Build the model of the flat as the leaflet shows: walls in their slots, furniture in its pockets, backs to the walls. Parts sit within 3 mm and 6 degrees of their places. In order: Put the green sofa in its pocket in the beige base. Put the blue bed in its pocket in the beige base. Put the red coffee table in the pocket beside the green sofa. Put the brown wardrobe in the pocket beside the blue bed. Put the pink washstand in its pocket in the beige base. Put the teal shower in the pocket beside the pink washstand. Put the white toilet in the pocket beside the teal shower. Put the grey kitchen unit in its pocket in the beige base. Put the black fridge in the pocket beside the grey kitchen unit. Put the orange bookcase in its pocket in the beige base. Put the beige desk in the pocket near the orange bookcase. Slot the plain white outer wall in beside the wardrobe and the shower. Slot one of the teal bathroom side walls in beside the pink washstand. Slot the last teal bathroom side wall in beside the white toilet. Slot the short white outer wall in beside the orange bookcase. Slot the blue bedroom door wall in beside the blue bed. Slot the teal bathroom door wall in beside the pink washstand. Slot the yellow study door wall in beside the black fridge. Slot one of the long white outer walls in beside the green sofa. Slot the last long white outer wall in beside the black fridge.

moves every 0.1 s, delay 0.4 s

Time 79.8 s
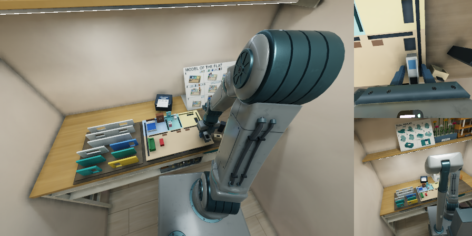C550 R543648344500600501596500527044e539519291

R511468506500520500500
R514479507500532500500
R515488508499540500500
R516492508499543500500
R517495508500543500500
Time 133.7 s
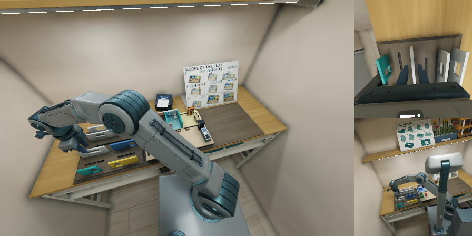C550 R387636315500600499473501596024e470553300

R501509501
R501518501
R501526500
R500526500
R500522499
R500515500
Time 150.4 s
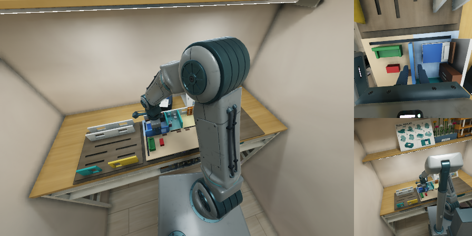C550 R473639347499600500473500596024e519524298

R452486466500500500500
R446498462
R446504461
R446507461
R446508462
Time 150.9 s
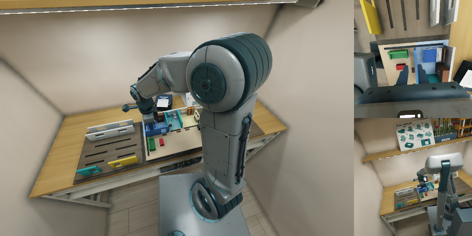C550 R460624338499600500473500596024e519521290

R446508462
R446508462
R446508461
R447508461
R448509462
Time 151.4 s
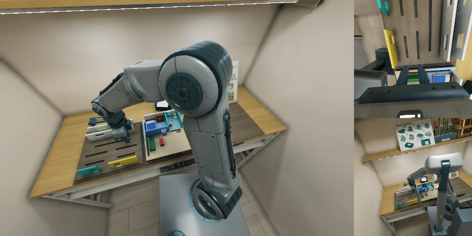C550 R435627320500600500473500596024e505526293

R452510466
R460512471
R470512478
R481511486
R490509493
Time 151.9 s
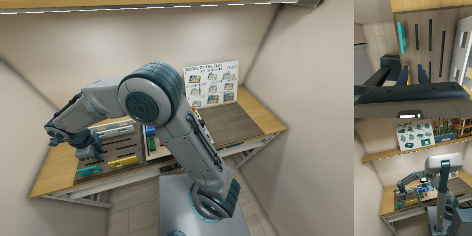C550 R409631300500600499473500596024e486535292

R496504498
hold
hold
hold
hold
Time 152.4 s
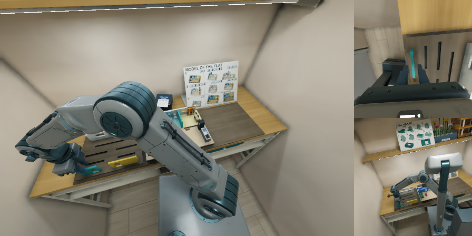C550 R397636292500600499473501596024e477541291

R501510500
R501520500
R501523500
R500516500
R500509500
hold
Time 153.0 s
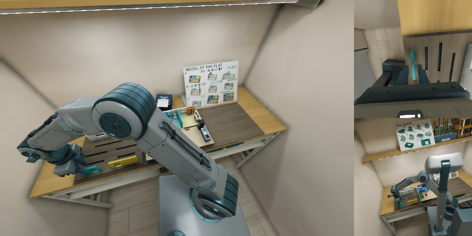C550 R397640292499600499473501596024e476542292

hold
hold
hold
hold
R500500500500501500482
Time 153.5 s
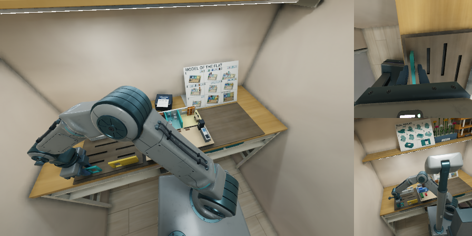C550 R397645292499600499473500596024e475544292

hold
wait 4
R501494500
R501487500
R503474502
R507465505
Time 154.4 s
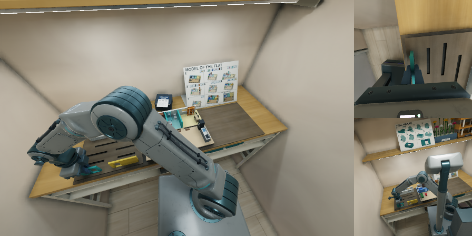C550 R397645292499600499474500596008e475544292

R521459513
R537461521
R550468530
R556477533
R557483534
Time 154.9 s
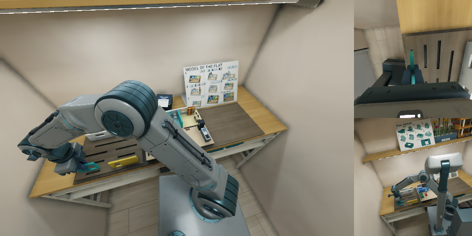C550 R401632294499600499473500596008e482538291

R558486534
R559487535
R559487535
R558487535
R558487534
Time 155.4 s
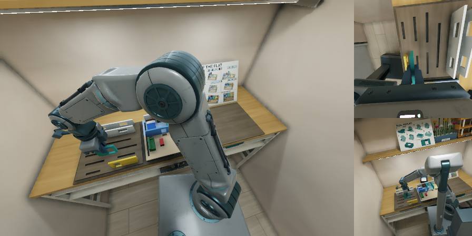C550 R427620310499600500473500596008e505525290

R558487534
R558487534
R558487535
R558487535
R559489535
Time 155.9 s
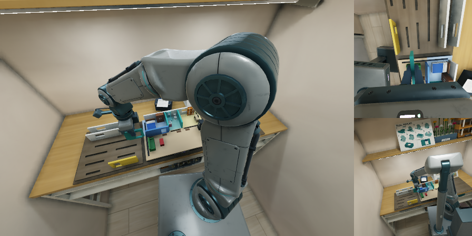C550 R460613330499600500473500596008e523519282

R558493534
R556505533
R550519530
R533540520
R515554509
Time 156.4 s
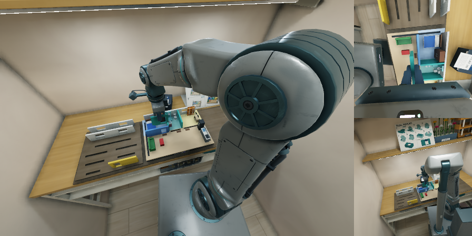C550 R486608346499600500473500596008e531517277

R503555501
R500546500
R500533500
R500521500
R500510499
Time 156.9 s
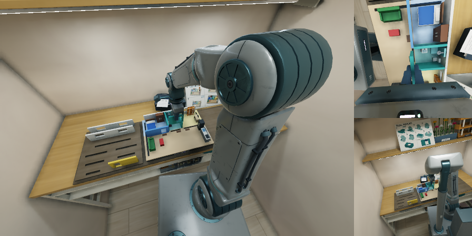C550 R501627354499600499473500596008e530519288

hold
hold
hold
hold
R499500500
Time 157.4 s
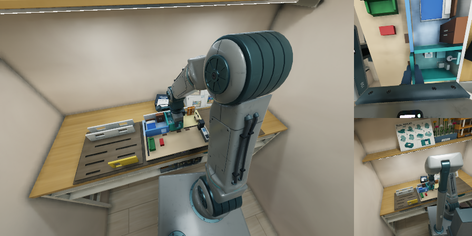C550 R500637354499600500473500596008e528521294

R497501501e495501501
R496503501
R497504500
R500505500
R501505500
R500505500
R500505500
R500505500
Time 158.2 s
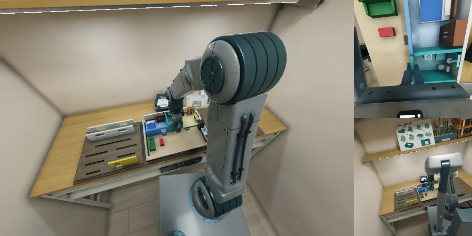C550 R499639355499600500473500596008e526521295

R500505500
R500504500
hold
hold
R500500500
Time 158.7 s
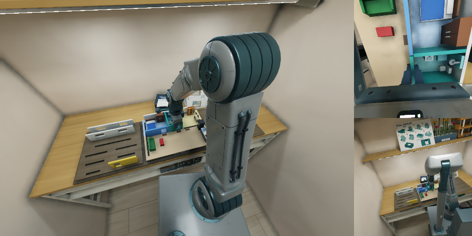C550 R499641355499600500473500596008e526522297

hold
hold
hold
R500500500500500500516
hold
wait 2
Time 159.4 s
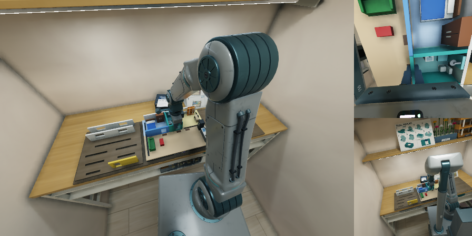C550 R499642355499600500473500596008e526522297

R500496500
R500487500
R497474497
R490461492
R479458483
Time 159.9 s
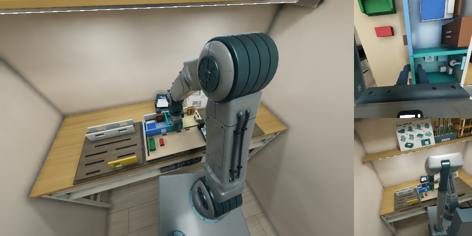C550 R499641355499600500473500596024e526522297

R464471471
R453487463
R448500459
R447506458
R447509458
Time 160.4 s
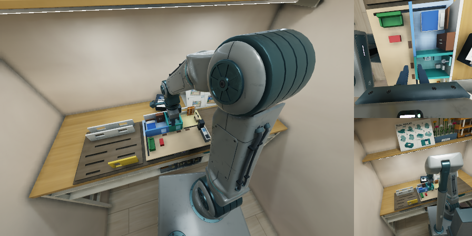C550 R489625346499600500473500596024e528518284

R447509458
R448509458
R448509459
R449510459
R452511462
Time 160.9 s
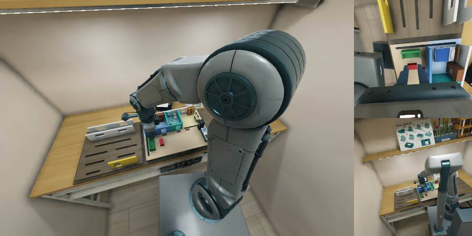C550 R465627327500600500473500596024e523519283

R460512468
R470512476
R481512485
R490509492
R496505497500500501500
